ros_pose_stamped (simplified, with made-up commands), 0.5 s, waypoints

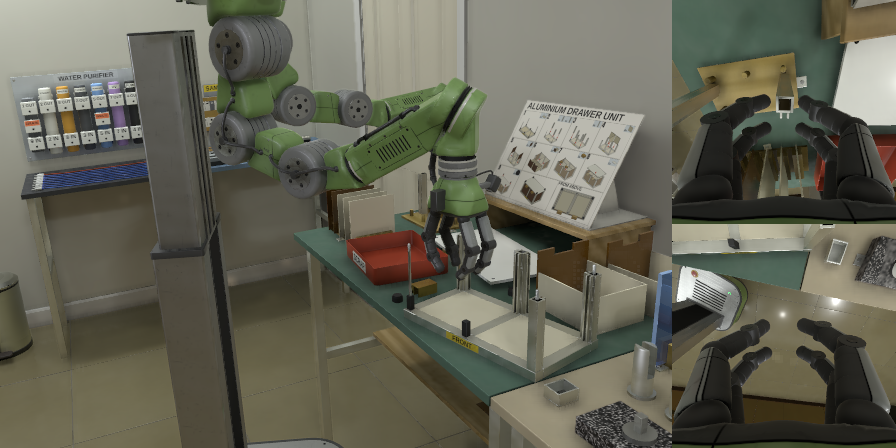R 407 -452 235, 0 0 -100, 54 -84 0, 29, tips 18 -23 147, 18 23 147, -18 23 147, -18 -23 146. L 569 426 142, 1 0 -100, 18 -98 0, 30, tips 18 23 147, 18 -23 146, -18 -23 146, -18 23 147. Base. Camera 186 -1393 621, 3 95 -30, 100 -5 -6
right_pose: {position: {x: 0.4065, y: -0.4521, z: 0.2352}, orientation: {x: 0.960, y: 0.281, z: 0.001, w: 0.002}}
right_gripper: {position: 0.0294}
right_thumb: {thumb_x: 0.0184, thumb_y: -0.0227, thumb_z: 0.1469}
right_index: {index_x: 0.0184, index_y: 0.0227, index_z: 0.1472}
right_middle: {middle_x: -0.0184, middle_y: 0.0227, middle_z: 0.1467}
right_ring: {ring_x: -0.0184, ring_y: -0.0231, ring_z: 0.1463}
left_pose: {position: {x: 0.5691, y: 0.4257, z: 0.1423}, orientation: {x: -0.996, y: -0.091, z: -0.003, w: 0.000}}
left_gripper: {position: 0.0298}
left_thumb: {thumb_x: 0.0184, thumb_y: 0.0229, thumb_z: 0.1465}
left_index: {index_x: 0.0184, index_y: -0.0229, index_z: 0.1464}
left_middle: {middle_x: -0.0184, middle_y: -0.0229, middle_z: 0.1464}
left_ring: {ring_x: -0.0184, ring_y: 0.0225, ring_z: 0.1467}
base: {forward: 0.0000, left: 0.0000, turn_left: 0.000}

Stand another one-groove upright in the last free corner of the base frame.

right_pose: {position: {x: 0.4066, y: -0.4521, z: 0.2352}, orientation: {x: 0.960, y: 0.281, z: 0.001, w: 0.002}}
right_gripper: {position: 0.0299}
right_thumb: {thumb_x: 0.0184, thumb_y: -0.0225, thumb_z: 0.1469}
right_index: {index_x: 0.0184, index_y: 0.0228, index_z: 0.1471}
right_middle: {middle_x: -0.0184, middle_y: 0.0228, middle_z: 0.1466}
right_ring: {ring_x: -0.0184, ring_y: -0.0227, ring_z: 0.1463}
left_pose: {position: {x: 0.5687, y: 0.4256, z: 0.1375}, orientation: {x: -0.996, y: -0.091, z: -0.002, w: 0.000}}
left_gripper: {position: 0.0137}
left_thumb: {thumb_x: 0.0184, thumb_y: 0.0143, thumb_z: 0.1465}
left_index: {index_x: 0.0184, index_y: -0.0138, index_z: 0.1464}
left_middle: {middle_x: -0.0184, middle_y: -0.0138, middle_z: 0.1464}
left_ring: {ring_x: -0.0184, ring_y: 0.0145, ring_z: 0.1468}
base: {forward: 0.0001, left: 0.0002, turn_left: 0.000}
